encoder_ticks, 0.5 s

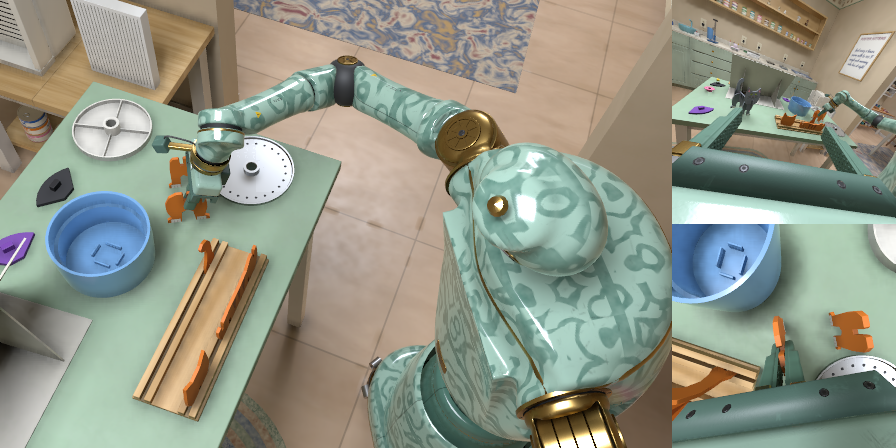R joints 69 59 -50 103 -149 102 1, 585 -351 68, 34 1 -94, 4 -100 0, 5. L joints -13 34 75 137 -79 86 -50, 334 367 287, 74 -67 -7, -66 -74 13, 110. Torso joints 207. Base. Camera 515 379 1112, -16 -52 -84, -98 17 9
2830,2718,1479,3216,358,3213,2060,5,1896,2432,2902,3609,1154,3025,1482,110,207,0,0,2048

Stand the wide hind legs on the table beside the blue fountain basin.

2826,2717,1479,3211,360,3209,2059,0,1896,2432,2902,3609,1155,3025,1482,110,207,0,0,2048
